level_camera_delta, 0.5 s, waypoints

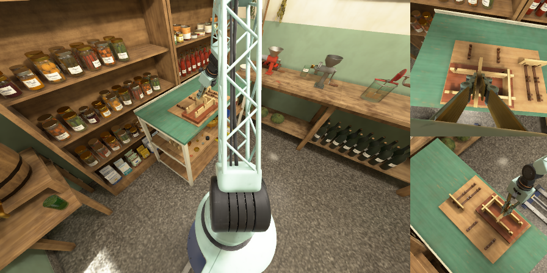R -44 594 979, -36 89 30, 62 -2 79, 9. Camera 768, 0 74 67, 100 0 0

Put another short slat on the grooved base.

R499512497499497502491
